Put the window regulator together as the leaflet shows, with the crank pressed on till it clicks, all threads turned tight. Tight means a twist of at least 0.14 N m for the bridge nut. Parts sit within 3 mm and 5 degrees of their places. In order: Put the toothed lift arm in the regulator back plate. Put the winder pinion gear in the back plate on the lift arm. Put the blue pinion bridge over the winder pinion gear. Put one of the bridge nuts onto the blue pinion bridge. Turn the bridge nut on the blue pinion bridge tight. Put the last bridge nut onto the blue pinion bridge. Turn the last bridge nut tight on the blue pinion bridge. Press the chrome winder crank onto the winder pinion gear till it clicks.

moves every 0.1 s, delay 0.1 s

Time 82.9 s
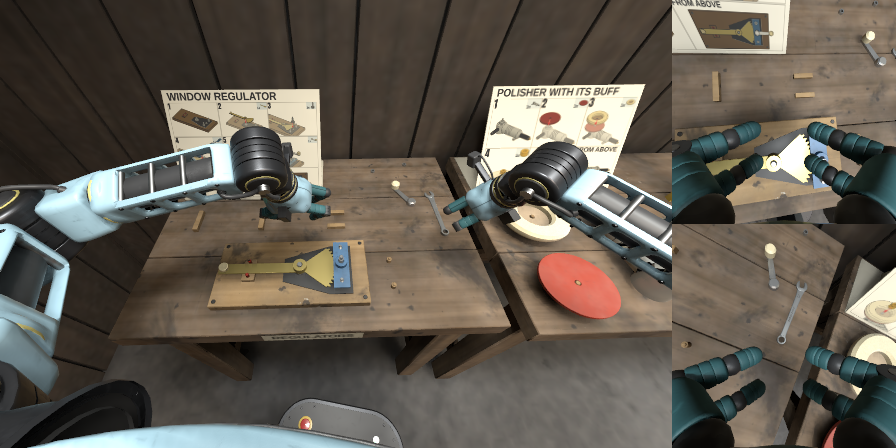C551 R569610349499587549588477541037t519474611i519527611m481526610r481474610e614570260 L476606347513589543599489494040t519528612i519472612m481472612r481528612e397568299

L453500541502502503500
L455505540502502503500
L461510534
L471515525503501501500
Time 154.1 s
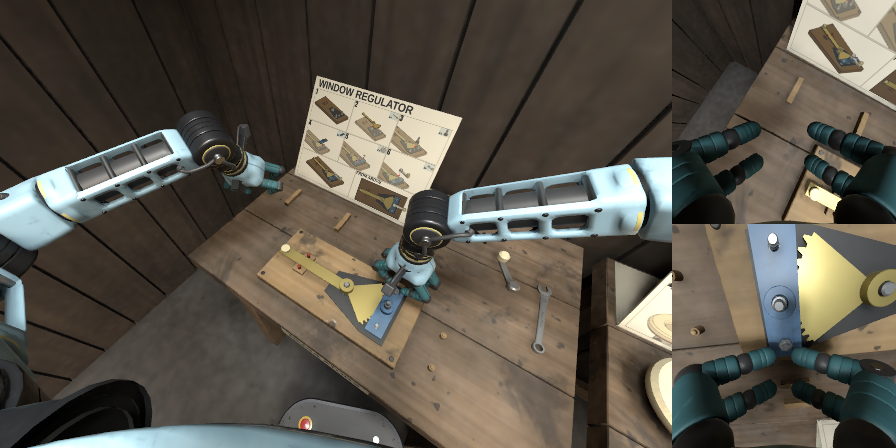C551 R532632315502600503424500565012t519486609i519514609m481515609r481485609e591539284 L452610369512587548599492490040t519528612i519472612m481472612r481528612e388567291

R502499498500512501500
R502499498500512500500
R502500497500512500500
R502500497500512500500
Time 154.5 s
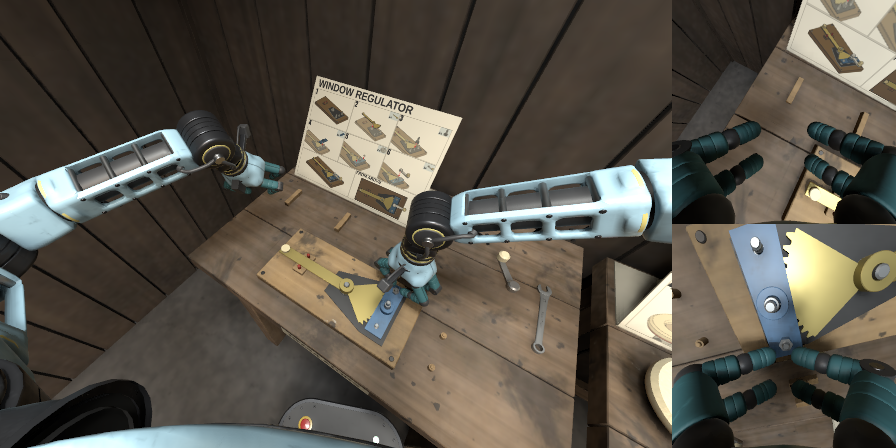C551 R533632314502600503434499576012t519486609i519514609m481515609r481485609e592539283 L452610369512587548599492490040t519528612i519472612m481472612r481528612e388567291

R501500497501512501500e500497499
R501499498501512501500
R501499498501511500500
R501499498500508500500
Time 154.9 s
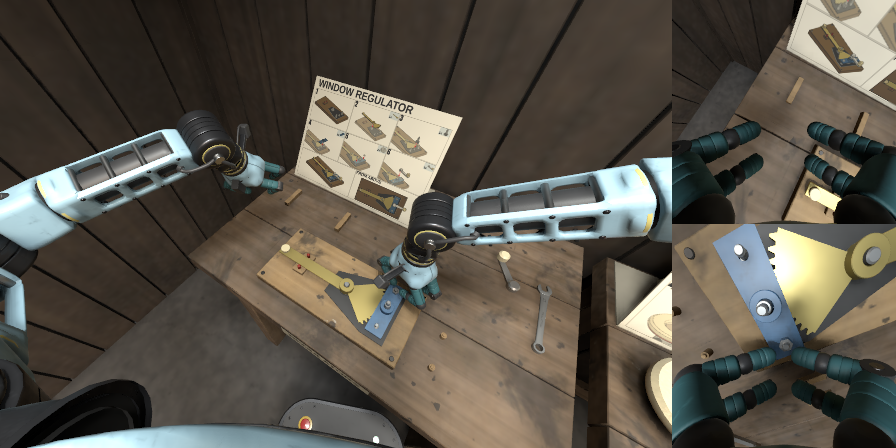C551 R533632314501600503446498584012t519486609i519514609m481515609r481485609e592538283 L452610369512587548599492490040t519528612i519472612m481472612r481528612e388567291

R501500498
hold
hold
hold
R501500498500504500500
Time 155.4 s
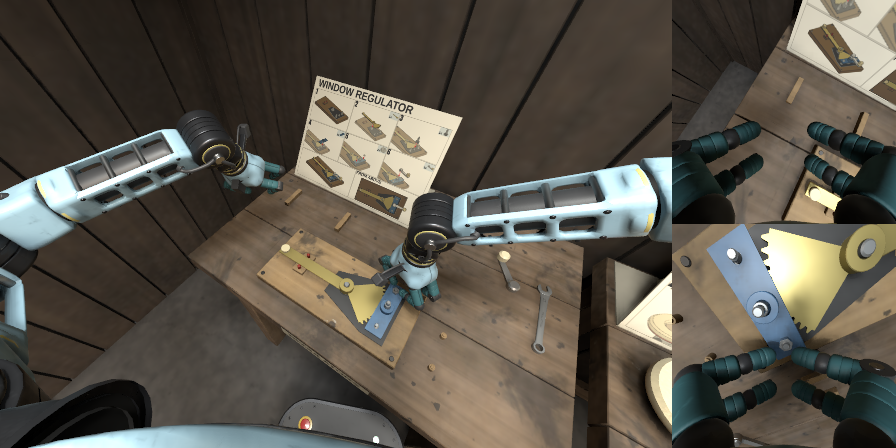C551 R533632313502600503451498587012t519486609i519514609m481515609r481485609e592538283 L452610369512587548599492490040t519528612i519472612m481472612r481528612e388567291

R501499498500508500500
R501499497500511500500
R501499497500512500500
R501500497501512501500
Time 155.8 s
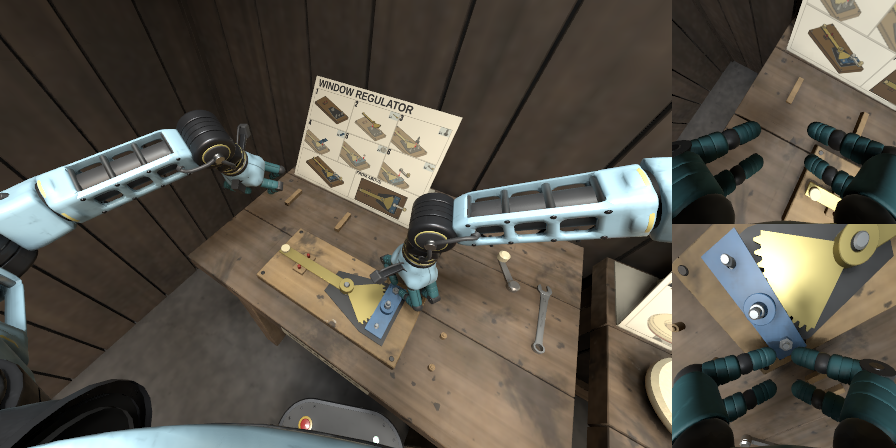C551 R533632313502600502461499592012t519486609i519514609m481515609r481485609e592538283 L452610369512587548599492490040t519528612i519472612m481472612r481528612e388567291

R502500497501512501500
R502500497500512501500
R502500497500512500500
R501500497500512500500
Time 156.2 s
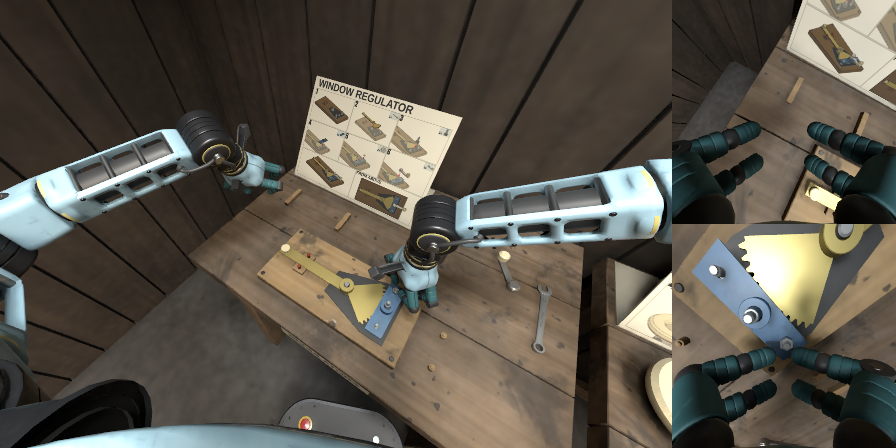C551 R534632312501600503474498596012t519486609i519514609m481515609r481485609e593538283 L452610369512587548599492490040t519528612i519472612m481472612r481528612e388567291

R500500497500512500500
R500499497500512500500
R501499497501512500500
R501499497501512501500
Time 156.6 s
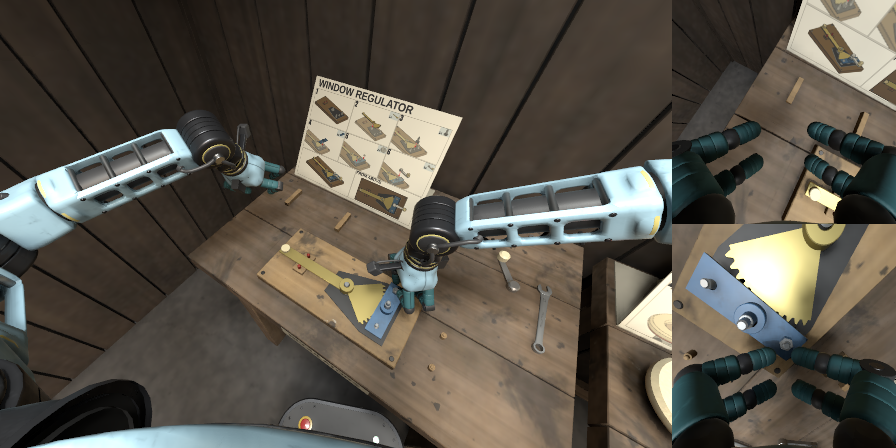C551 R534632311502600502488498599012t519486609i519514609m481515609r481485609e592538283 L452610369512587548599492490040t519528612i519472612m481472612r481528612e388567291

R501500497501512501500e498498500
R500500497500512501500
R500500497500511500500
R500499498500508500500
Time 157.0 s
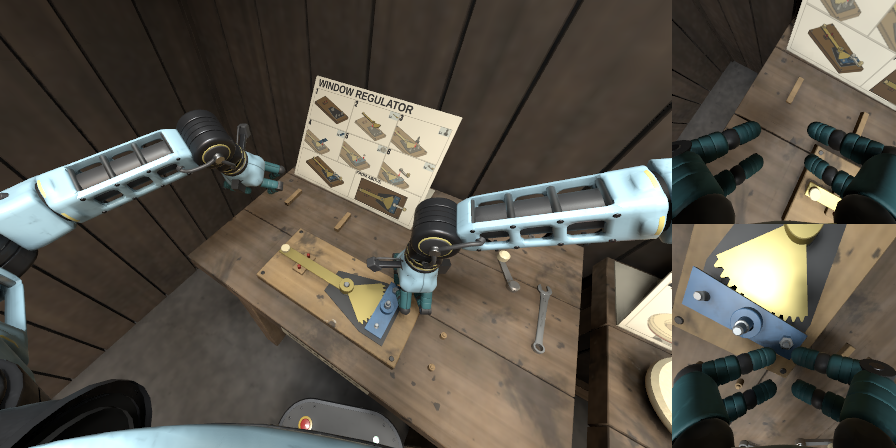C551 R534632311502600503505497600012t519486609i519514609m481515609r481485609e592537282 L452610369512587548599492490040t519528612i519472612m481472612r481528612e388567291

hold
hold
hold
R501500498500504500500
R500500497500507500500
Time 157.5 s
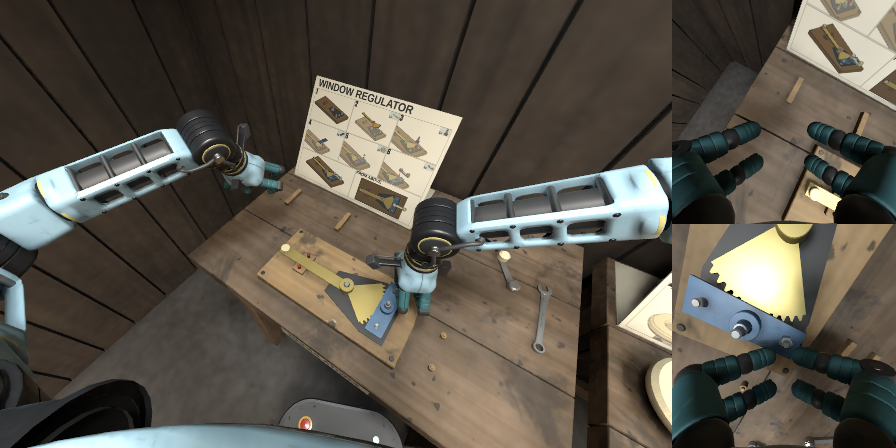C551 R534632311502600503509497600012t519486609i519514609m481515609r481485609e592537282 L452610369512587548599492490040t519528612i519472612m481472612r481528612e388567291

R500500497500509501500
R500500497500509501500
R501499498501507500500
hold
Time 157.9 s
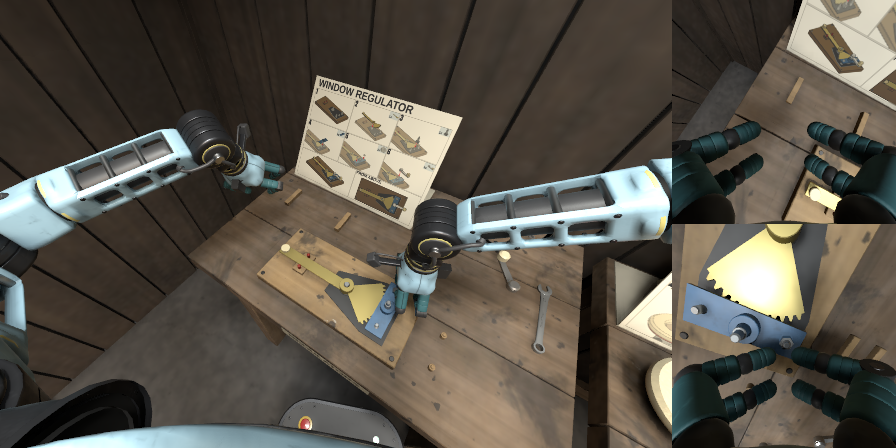C551 R534632310502600502518497598012t519486609i519514609m481515609r481485609e593537282 L452610369512587548599492490040t519528612i519472612m481472612r481528612e389567291

R500499499500501500500
R500500499
hold
Rt500499500i500501500m500501500
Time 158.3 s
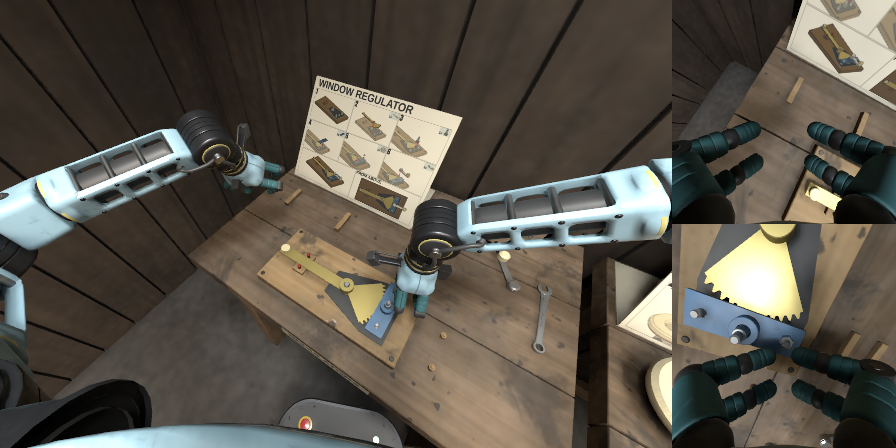C551 R534632310502600503521497598012t519486609i519514609m481515609r481485609e592537282 L452610369512587548599492490040t519528612i519472612m481472612r481528612e389567291

hold
hold
Ri500501500
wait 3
R500497499
R500494499
R501492499
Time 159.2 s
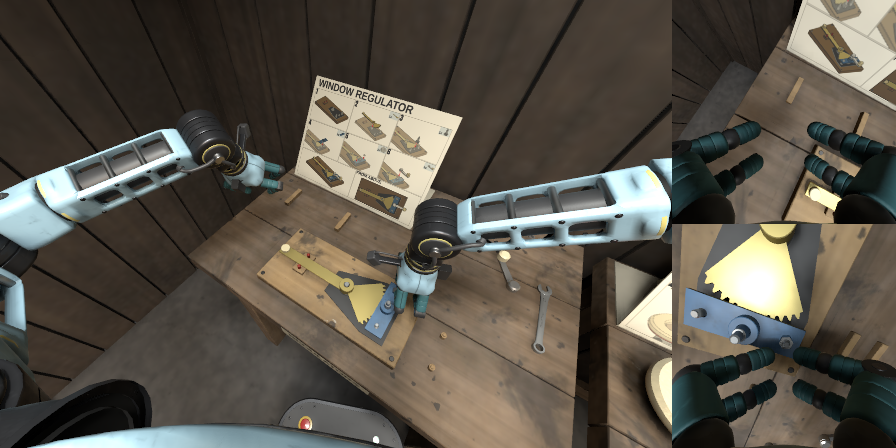C551 R533631310502600502521497598015t519485609i519516609m481516609r481485609e592537282 L452610369512587548599492490040t519528612i519472612m481472612r481528612e388567291

R501494499500498500500
R501503502499488501500
R501512506498476501500
R500512508498462501500
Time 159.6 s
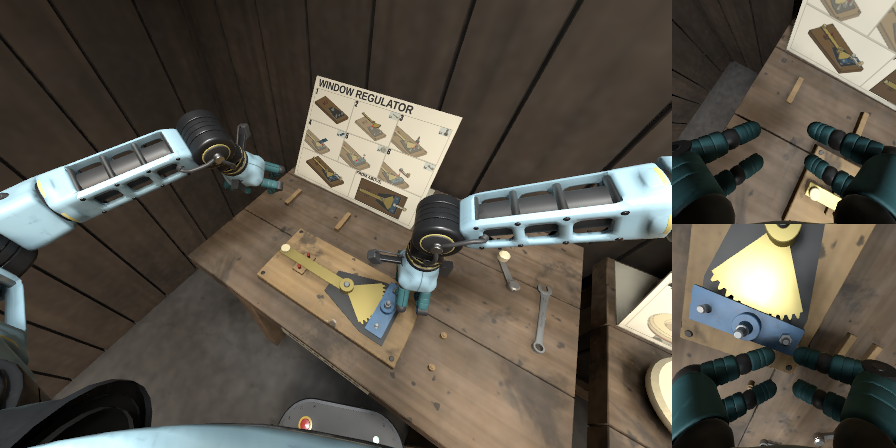C551 R534630311501600502513498599015t519485609i519516609m481516609r481485609e593536282 L452610369512587548599492490040t519528612i519472612m481472612r481528612e388567291

R499506508499452500500e496508505
R498501508500446500500e496504504
R497499507500443500500e495503504
R495499506500443500500
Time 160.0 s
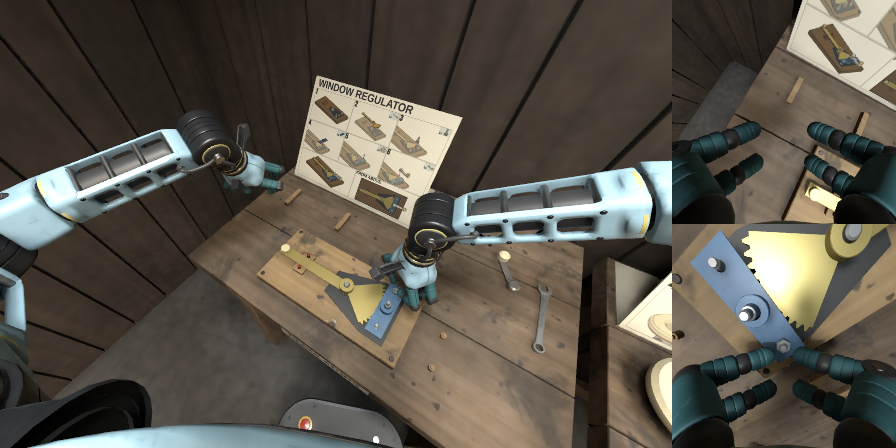C551 R533633314500600500456500590015t519485609i519516609m481516609r481485609e592539283 L452610369512587548599492490040t519528612i519472612m481472612r481528612e388567291

R493499505500446500500e499513504
R495499503500460500500e510531500
R498499501500478500500e512530498
hold
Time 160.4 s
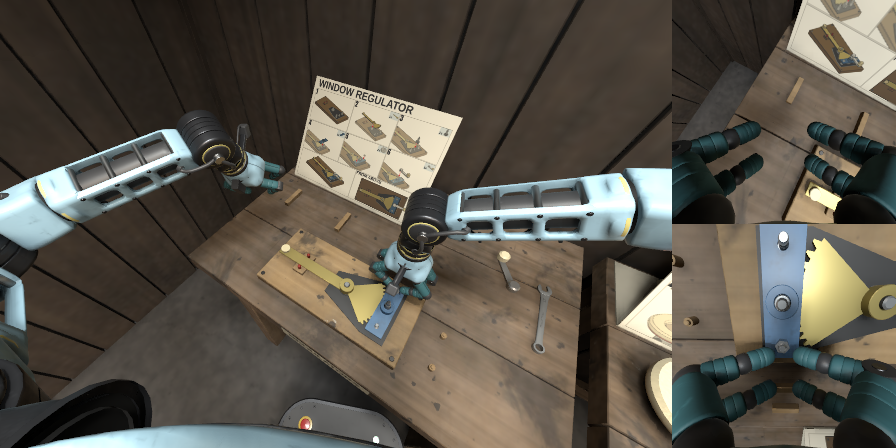C551 R531633315500600500413500550015t519485609i519516609m481516609r481485609e593544284 L452610369512587548599492490040t519528612i519472612m481472612r481528612e389567291

hold
hold
hold
hold
Re498497501
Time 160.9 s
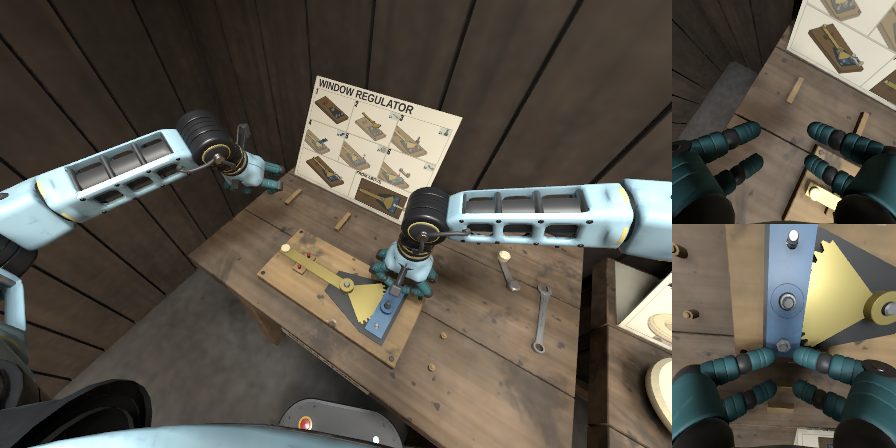C551 R531633316500600500412500547015t519485609i519516609m481516609r481485609e594549284 L452610369512587548599492490040t519528612i519472612m481472612r481528612e389567291

R501500499501499500500
hold
hold
R500499499500500500500
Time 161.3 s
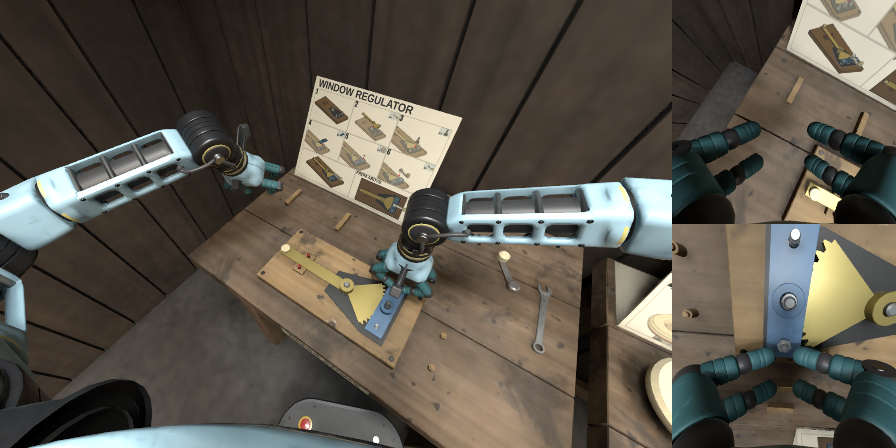C551 R531633316500600501412500547015t519485609i519516609m481516609r481485609e594548284 L452610369512587548599492490040t519528612i519472612m481472612r481528612e388567291

hold
Rt500505500i500495500m500495500r500505500
hold
Rt500505500i500495500m500495500r500505500
Rt500505500i500495500m500495500r500505500
Rt500505500i500495500m500495500r500505500
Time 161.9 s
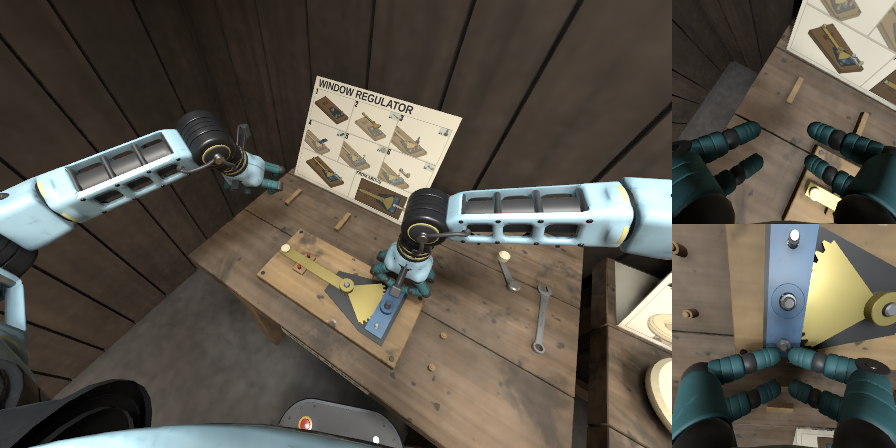C551 R531633316500600501412500547005t519490609i519511609m481511609r481490609e594548284 L452610369512587548599492490040t519528612i519472612m481472612r481528612e388567291

Rt500505500i500495500m500495500r500505500
Rt500500499i500499499m500499499r500501499
Rt500505496i500492494m500492494r500508494
Rt500503498i500495497m500496497r500505497
Rt500502500i500497499m500497499r500503499
Ri500498499r500502499
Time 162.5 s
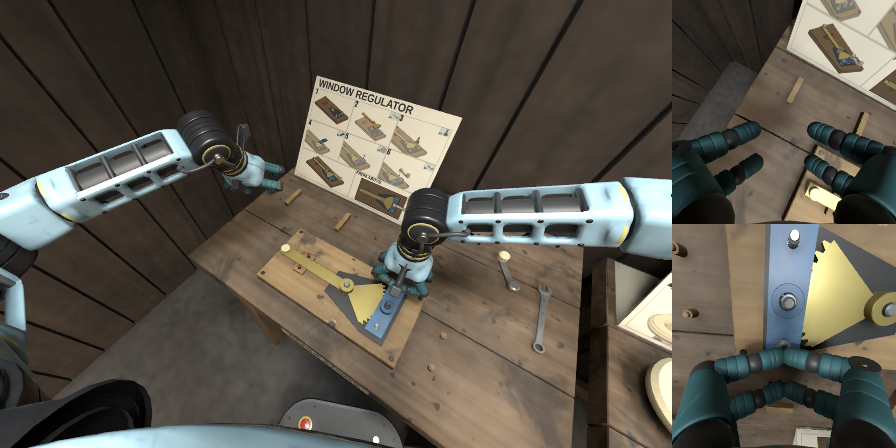C551 R531633316500600501412500547000t519494609i519507609m481507609r481494609e594548284 L452610369512587548599492490040t519528612i519472612m481472612r481528612e388567291

hold
Rt500502499
Ri500498498m500498498r500502498
Rt500501498
Rt500501499
hold
hold
Rt500501499
Rr500501499
Rm500499499
Ri500499499
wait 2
Rt500500499i500499499m500499499r500501499
Rt500496500i500503499m500503499r500497499
Rt500492500i500507500m500507500r500492500
Rt500491501i500508501m500508501r500491501
Ri500506501m500506501r500493501
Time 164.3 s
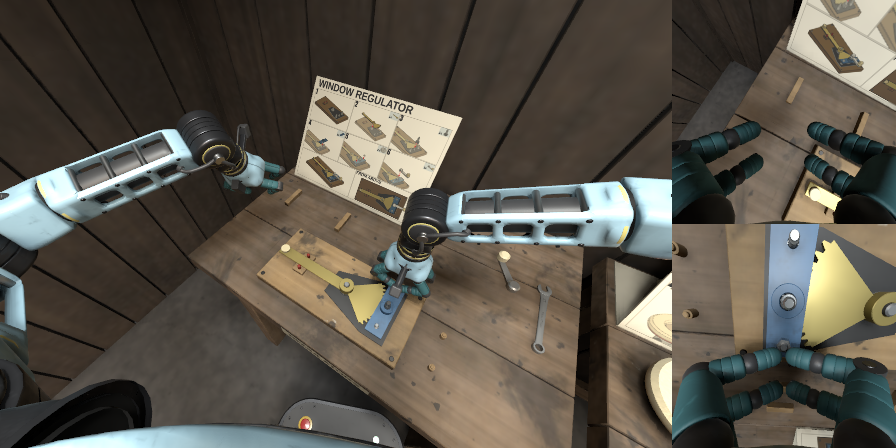C551 R531633316500600501412500547006t519489609i519511609m481511608r481490609e594548284 L452610369512587548599492490040t519528612i519472612m481472612r481528612e388567291

Rt500497500
Rr500499500
hold
Rt500501500i500499500m500499500
Rr500501500
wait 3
Rt500505500i500495500m500495500r500505500
hold
Rt500505500i500495500m500495500r500505500
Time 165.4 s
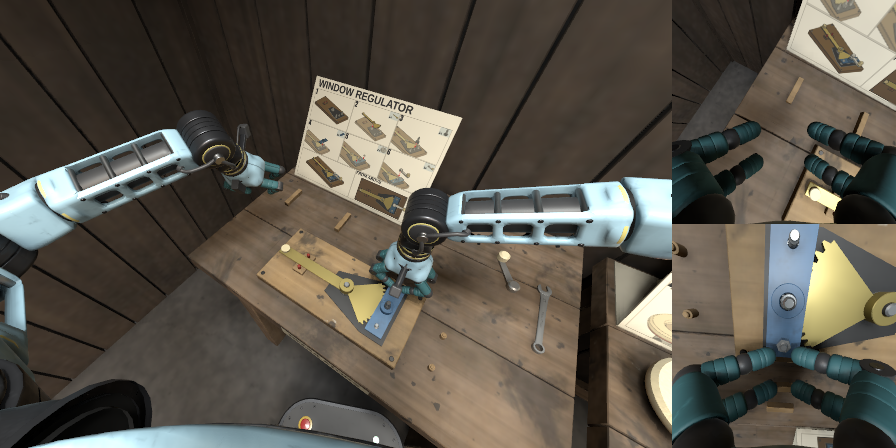C551 R531633316500600501412500547011t519486609i519514609m481514609r481486609e594548284 L452610369512587548599492490040t519528612i519472612m481472612r481528612e388567291

Rt500505500i500495500m500495500r500505500
Rt500505500i500495500m500495500r500505500
Rt500505500i500495500m500495500r500505500
Rt500504497i500493495m500493495r500507495
